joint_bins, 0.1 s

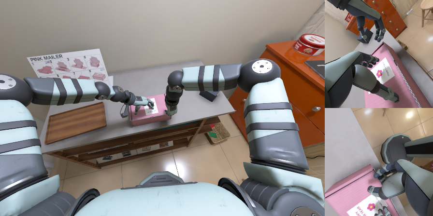R joints 106 17 65 99 64 -6 150, 509 -68 938, 66 25 -71, -66 -25 -71, 26, tips 13 22 104, 18 56 105, 3 64 107, -11 57 102. L joints 113 29 41 101 11 -12 -85, 500 71 927, 1 -2 -100, -32 95 -2, 81, tips 12 11 103, 18 -88 105, 4 -91 105, -10 -90 102. Torso joints 775. Base. Head -4 56. Camera 129 -5 1496, 55 -4 -83, -7 -100 0

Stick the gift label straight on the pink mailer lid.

134 137 130 141 131 126 131 71 128 128 128 128 128 128 128 128 128 128 128 128 136 139 122 135 129 124 123 255 128 128 128 128 128 128 128 128 128 128 128 128 128 128 128 128 128 128
